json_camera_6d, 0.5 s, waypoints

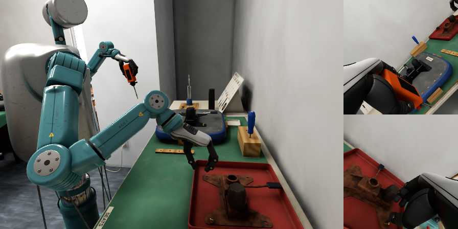R 85 148 581, 16 94 29, 93 -4 -37, 21, tips 15 29 124, 24 65 125, 7 65 125. L -253 -241 1212, 25 93 25, -93 16 33, 36, tips 15 -22 124, 21 -72 126, 4 -73 125. Base. Camera 492, -5 -95 -32
{"right": {"position": [0.085, 0.148, 0.581], "rotation": [0.338, -0.327, 0.883, 0.928, -0.040, -0.370], "gripper": 0.021, "thumb": [0.015, 0.029, 0.124], "index": [0.024, 0.065, 0.125], "middle": [0.007, 0.065, 0.125]}, "left": {"position": [-0.253, -0.241, 1.212], "rotation": [-0.268, 0.319, -0.909, -0.930, 0.160, 0.330], "gripper": 0.036, "thumb": [0.015, -0.022, 0.124], "index": [0.021, -0.072, 0.126], "middle": [0.004, -0.073, 0.125]}, "base": [0.000, 0.000, 0.000]}

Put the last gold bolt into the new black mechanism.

{"right": {"position": [0.107, 0.233, 0.548], "rotation": [0.507, -0.301, 0.808, 0.861, 0.119, -0.495], "gripper": 0.021, "thumb": [0.015, 0.028, 0.125], "index": [0.024, 0.066, 0.125], "middle": [0.006, 0.064, 0.125]}, "left": {"position": [-0.254, -0.242, 1.212], "rotation": [-0.267, 0.320, -0.909, -0.931, 0.160, 0.330], "gripper": 0.021, "thumb": [0.018, -0.052, 0.114], "index": [0.020, -0.049, 0.119], "middle": [0.004, -0.066, 0.123]}, "base": [0.000, 0.000, 0.000]}
